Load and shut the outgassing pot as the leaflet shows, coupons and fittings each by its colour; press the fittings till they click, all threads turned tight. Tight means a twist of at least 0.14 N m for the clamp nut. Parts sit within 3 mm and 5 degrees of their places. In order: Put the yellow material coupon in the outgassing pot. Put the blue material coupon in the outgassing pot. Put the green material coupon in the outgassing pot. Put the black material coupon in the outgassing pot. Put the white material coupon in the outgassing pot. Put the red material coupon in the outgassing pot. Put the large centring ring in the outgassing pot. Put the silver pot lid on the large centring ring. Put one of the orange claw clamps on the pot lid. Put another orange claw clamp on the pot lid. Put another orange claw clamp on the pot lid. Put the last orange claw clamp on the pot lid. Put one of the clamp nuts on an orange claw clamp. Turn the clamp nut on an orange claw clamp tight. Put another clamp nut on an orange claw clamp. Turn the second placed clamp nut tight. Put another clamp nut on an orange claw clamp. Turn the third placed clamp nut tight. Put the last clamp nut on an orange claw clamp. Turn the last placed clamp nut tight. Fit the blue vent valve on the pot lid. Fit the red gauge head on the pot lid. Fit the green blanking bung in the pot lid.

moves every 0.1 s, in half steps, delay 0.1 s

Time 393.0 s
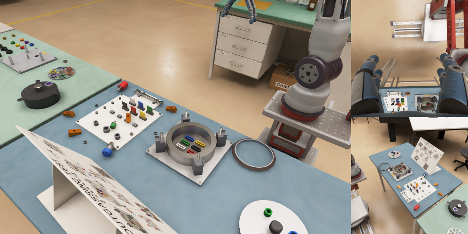C540 R580596550501600500580499440126t518426647i518574647m482574647r482426647e630510474

hold
R494492494500498500500t500504500i500496500m500496500r500504500
R483480482497494501500t500507500i500493500m500493500r500507500
R465488464497490503500t500510500i500490500m500490500r500510500
R446510445495484503500t500510500i500490500m500490500r500510500
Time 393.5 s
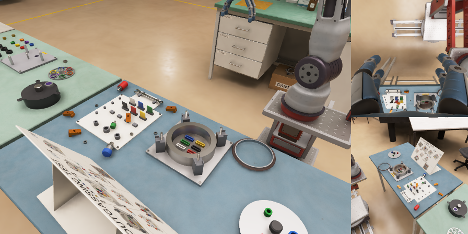C540 R577593547500600499582499443120t518432647i518568647m482568647r482432647e630510473

R432528430494478504500t500509500i500490500m500490500r500510500
R428534424492476504500t500506500i500490500m500490500r500510500
R426534422492474504500t500505500i500489500m500489500r500511500
R426538422490472505500t500505500i500489500m500489500r500511500
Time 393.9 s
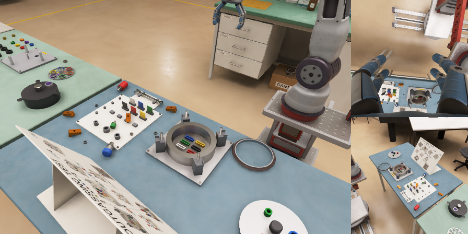C540 R563599532499600494590499457097t518443647i518555647m482555647r482445647e628510471

R426536422488472505500t500507500i500489500m500489500r500511500
R426538424488470505500t500508500i500489500m500489500r500511500
R426538424488466505500t500508500i500489500m500489500r500511500
R428536424488466505500t500508500i500489500m500489500r500511500
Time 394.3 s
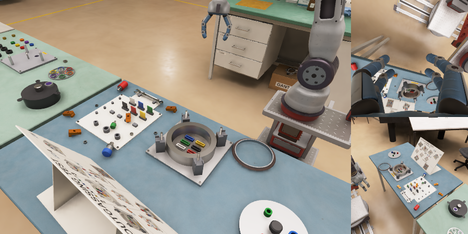C540 R547607515498599486598499478075t518451647i518542647m482542647r482458647e621511472

R425536426487464502500t500508500i500488500m500488500r500512500
R425536426485464501500t500508500i500488500m500488500r500512500
R425538426485462501500t500509500i500488500m500488500r500512500
R427536426487462502500t500510500i500488500m500488500r500512500
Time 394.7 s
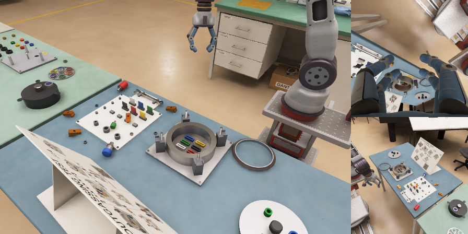C540 R531615498503597477600499506051t518461647i518528647m482528647r482472647e608515474

R425538426485462500500t500511500i500488500m500488500r500512500
R425536426486462498500t500511499i500494499m500494499r500506499
R424538428486464498500t500511499i500495499m500495499r500505499
R424538428489466496500t500511500
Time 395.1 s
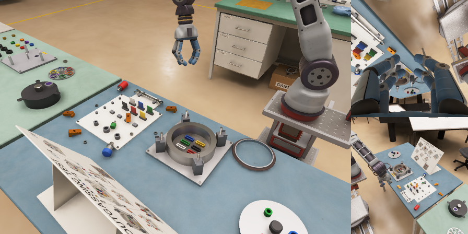C540 R515623481512594469594499535026t518475647i518517647m482517647r482483647e591522474

R423538427489466496500t500503499i500493498m500493498r500507498
R423536425489466496500t500513495i500478491m500478491r500522491
R423536427489470494500t500502500i500501500m500501500r500499500
R423538427491472495500t500502500i500500501m500500501r500500501
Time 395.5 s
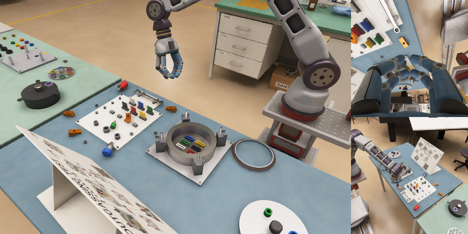C540 R499631465524591466582500558001t518487644i518504642m482506643r482494643e571535471

R423540425491472495500t500509497i500492496m500488494r500512494
R423538425493474496500t500499501i500506502m500505502r500495502
R426540428494476494500
R431542434494478494500t500495503i500511504
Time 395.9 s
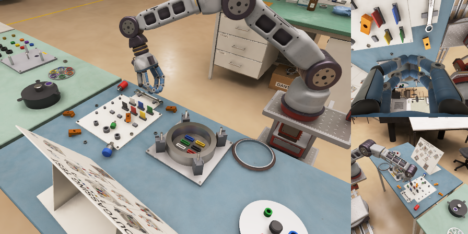C540 R482639449535588468568499573002t518489645i518507644m482508644r482492644e553556464

R447548449495484496500
R471548472496490499500
R487534489m500501500r500499500
R495518496
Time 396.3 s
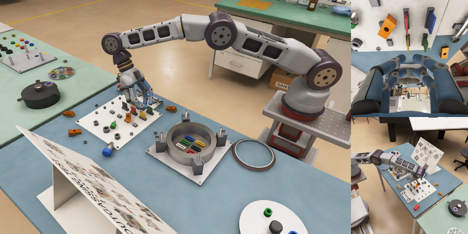C540 R473649440541586470560500580014t518485647i518515647m482514647r482486647e541579458

R500504500500500500500
hold
hold
R502504501
R503516499499500497500
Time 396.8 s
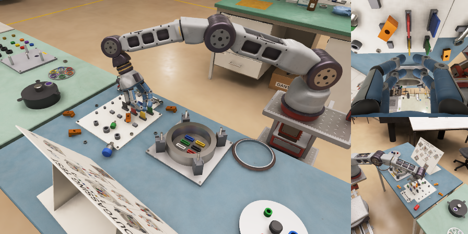C540 R473650439541586469559500580014t518485647i518515647m482515647r482485647e540582458

R503522497
R503524499
R502516501
R500514500
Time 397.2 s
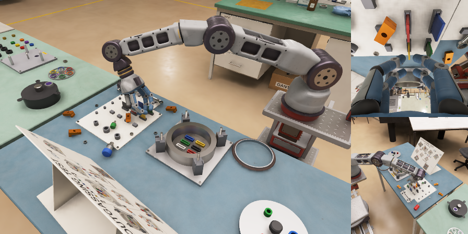C540 R473654439543585469559500580014t518485647i518515647m482515647r482485647e540583458

R500508500
hold
hold
Rt500502500i500498500m500498500r500502500
Rt500505500i500495500m500495500r500505500
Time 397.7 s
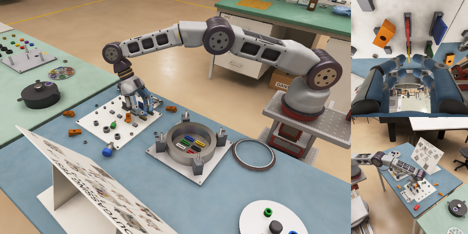C540 R473656439542585469559500580014t518485647i518515647m482515647r482485647e539584458

Rt500505500
Rt500505500i500495500m500495500r500505500
Rt500505500i500495500m500495500r500505500
Rt500505500i500495500m500495500r500505500
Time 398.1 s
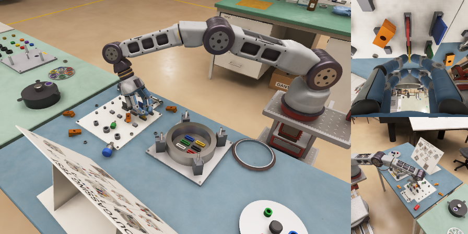C540 R473656439542585469559500580003t518491647i518510647m482510647r482490647e539584458

Rt500501500i500499500m500497500r500503500
Rt500504498i500493497m500496498r500504498
Rt500507496i500488494m500491495r500509495
Rt500510495i500486493m500488494r500512494
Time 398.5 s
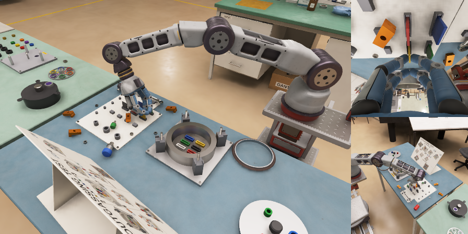C540 R473656439542585469559500580000t518492647i518509647m482506646r482493647e539584458

Rm500489494r500511494
Ri500486494m500488495r500512495
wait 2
R501476498500498500500
R508454494500490500500
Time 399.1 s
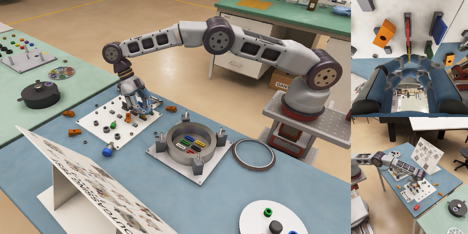C540 R473655439543585469559500581000t518493647i518508647m482506646r482494646e539584458

R534450479501456503500
R560460464503422505500
R571468455502402507500
R572478458500396506500
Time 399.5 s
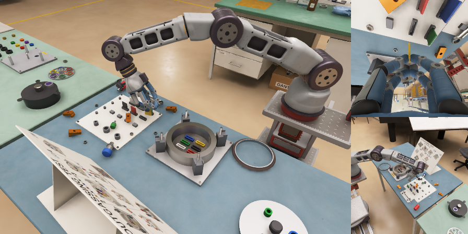C540 R482646434549587488523500597000t518493647i518508647m482506646r482494646e543574451

R567484461500394506500
R562484465498394506500
R555484467498394506500
R552486468496394507500
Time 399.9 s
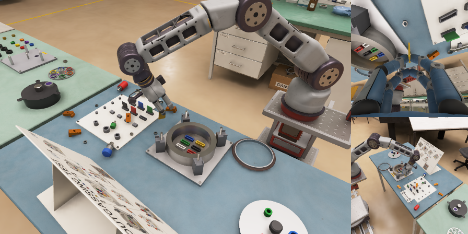C540 R496642428539589524446501584000t518493647i518508647m482506646r482494646e555555436

R550486468494394504500
R548486467495394503500
R549486465493396502500
R552484462491396501500
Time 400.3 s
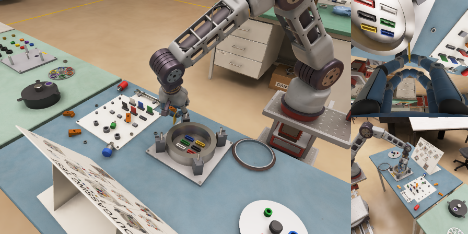C540 R506639421509591540402501520000t518493647i518508647m482506646r482494646e573537429

R556488455492396499500
R560494450494396498500
R560516450495400496500
R554538456495412496500
